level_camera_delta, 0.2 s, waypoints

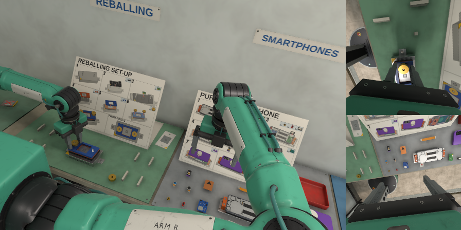R 179 537 511, 0 100 0, 95 0 -33, 110. L -307 738 713, 0 100 0, 58 0 81, 35. Base. Camera 793, 7 61 79, 99 -11 0

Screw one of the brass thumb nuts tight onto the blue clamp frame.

R500500500500500500500 L500500500500502500500 B500500500
